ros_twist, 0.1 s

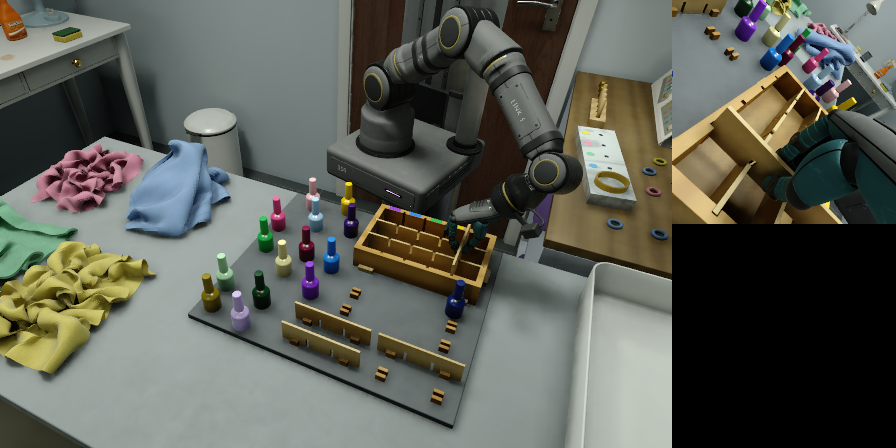R 299 347 849, 3 -2 -100, 29 -96 3, 0, tips 12 32 104, 18 45 105, 3 45 105. Base. Camera 948 589 1439, -59 -50 -64, -65 76 1

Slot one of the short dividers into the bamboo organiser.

twist: {linear: {x: 0.013, y: 0.002, z: -0.035}, angular: {x: 0.00, y: 0.00, z: 0.00}}
gripper: {position: 0.000}
thumb: {thumb_x: 0.000, thumb_y: 0.000, thumb_z: 0.000}
index: {index_x: 0.000, index_y: 0.000, index_z: 0.000}
middle: {middle_x: 0.000, middle_y: 0.000, middle_z: 0.000}
cmd_vel: {linear: {x: 0.000, y: 0.000}, angular: {z: 0.00}}
